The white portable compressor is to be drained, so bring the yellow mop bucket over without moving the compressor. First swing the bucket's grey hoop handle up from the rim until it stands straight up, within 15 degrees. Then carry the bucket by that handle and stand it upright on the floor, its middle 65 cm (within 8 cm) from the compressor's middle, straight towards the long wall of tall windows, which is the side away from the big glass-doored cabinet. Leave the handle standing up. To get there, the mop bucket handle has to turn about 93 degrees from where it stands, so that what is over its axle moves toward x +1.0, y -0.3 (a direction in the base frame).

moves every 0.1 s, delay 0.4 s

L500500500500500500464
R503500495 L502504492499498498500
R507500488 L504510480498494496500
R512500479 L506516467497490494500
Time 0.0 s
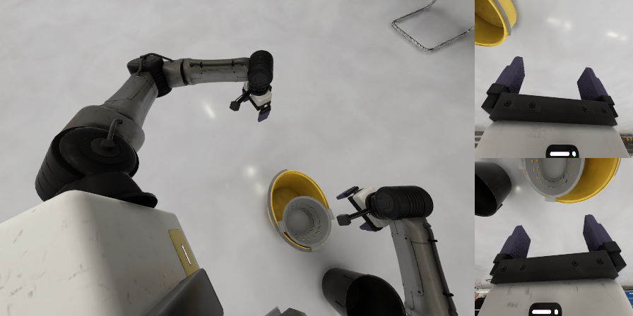C569 R595652265500600500449500586094e591611184 L520647357500600500449500586094e438607357

R516500472 L508521456497486492500
R518500469 L509524451496485491500
R518500469 L510525451496485491500
R518500470 L510524453496485491500
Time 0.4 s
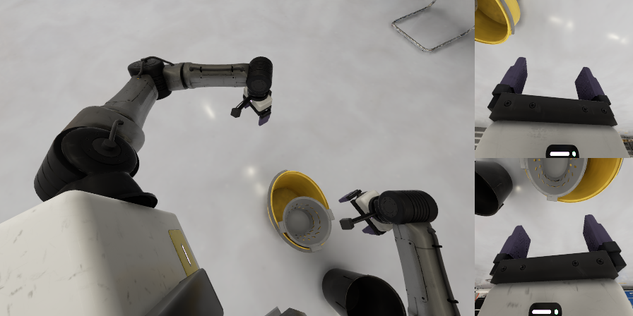C569 R598652260500600500449500586094e592611179 L522651349506600498441505581076e438611355

R518500471 L510524454496485490500
R517500470 L509526454496485490500
R517501470 L509527454496485491500
R516500473 L509527455496485491500
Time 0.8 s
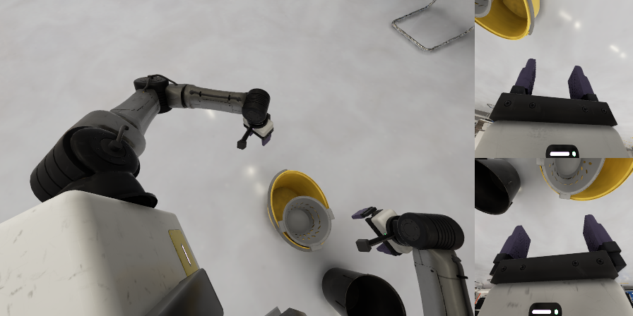C569 R606652247500600500449500586094e593609167 L526661328520598495426518565058e437622349

R514500478 L510527455496485490500
R508500487e500494489 L510528457496485490500
R503500495 L509530458496485491500
L509531459496485491500
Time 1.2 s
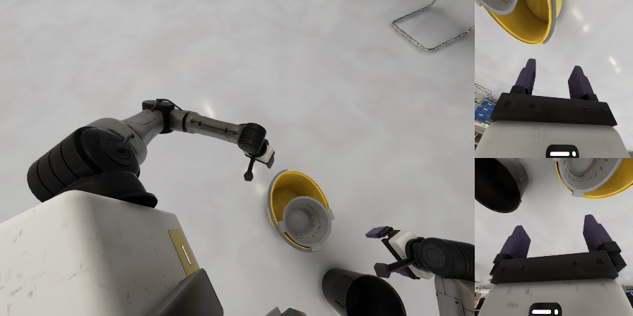C569 R614652235500600500449500586094e592607156 L530673308535594496417533544058e437637336

L509532460496485490500e495526450
L510534462496485490500e495522449
L510537464496485491500e495519446
R500500500 L510540468497484491500e496515445
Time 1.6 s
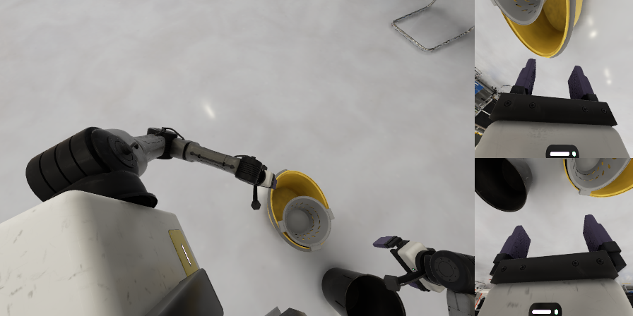C569 R616652231500600500449500586094e592606153 L534686289548588500415547522058e435651316

L510543474497484491500
L508540482497487492500
L505532491498491494500
L502521499499494496500
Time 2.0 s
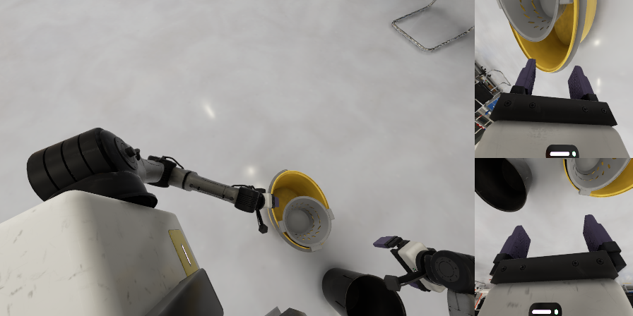C569 R616652231500600500449500586094e592606153 L539702273560580508420560499058e433659293

hold
hold
hold
L500503500500500500500
